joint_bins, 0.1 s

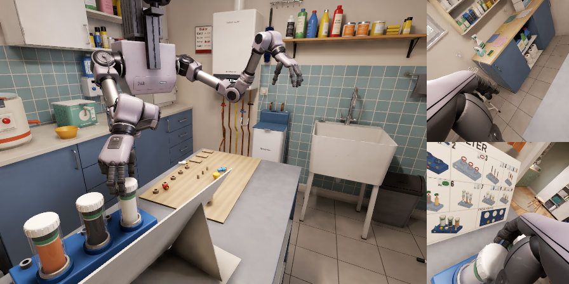R joints 37 1 80 -22 -88 35, 636 -345 180, 0 1 -100, 76 -65 -1, 64, tips 14 6 124, 24 86 125, 5 86 126, -11 40 60, -27 39 54. L joints 57 26 95 27 -115 2, 592 425 424, 0 0 -100, -100 0 0, 96, tips 15 12 123, 26 -105 124, 5 -106 125, -16 -106 122, -40 -102 103. Torso joints 795. Base. Camera 1208 -492 496, -74 59 -33, 62 78 1

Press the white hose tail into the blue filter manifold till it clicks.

128 128 128 128 128 128 166 128 128 128 128 128 128 128 127 128 128 128 128 128 128 129 128 128 128 128 128 128 255 128 128 128 128 128 128 128 128 128 128 128 128 128 128 128 128 128 128 128
